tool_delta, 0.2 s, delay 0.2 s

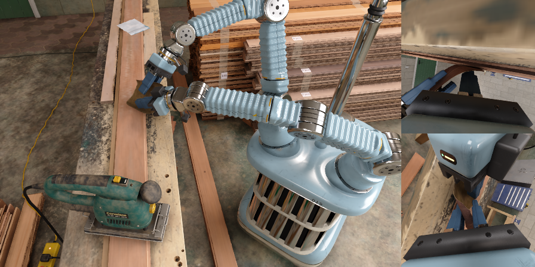R -191 625 804, -58 69 -44, -39 -71 -59, 22. L -207 645 761, -86 39 34, -37 0 -93, 0. Camera 1438, -1 72 69, 100 1 0

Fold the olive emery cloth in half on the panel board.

R499497498528500493491 L507500503500502500501
